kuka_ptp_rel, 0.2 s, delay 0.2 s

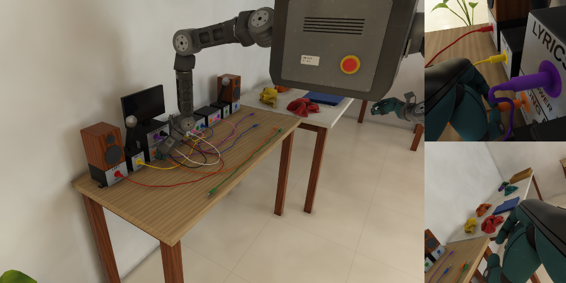R joints -33 46 -12 134 67 -15 26, 345 -99 309, 8 89 -44, 99 -2 15, 9, tips 18 30 106, 18 64 108, 7 43 75, -10 40 66. L joints -36 82 -55 84 52 -38 -131, -86 691 30, 8 47 -88, 99 6 13, 0, tips 17 -35 106, 19 -52 108, 6 -44 67, -10 -41 59. Torso joints 551. Base. Camera -904 -203 726, 72 52 -46, 58 -82 -1

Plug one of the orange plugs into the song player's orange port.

R: GRIP(9.0)
L: PTP_REL {A1 -0.01, A2 0.18, A3 -0.02, A4 -0.21, A5 0.44, A6 0.24, A7 -0.42}
L: GRIP(0.5)
L: SET_thumb({thumb_x 0.1, thumb_y -3.2, thumb_z -1.9})
L: SET_index({index_x 0.3, index_y 2.9, index_z -2.8})
L: SET_middle({middle_x 0.0, middle_y -0.3, middle_z -1.0})
L: SET_ring({ring_x 0.0, ring_y -0.8, ring_z -0.9})
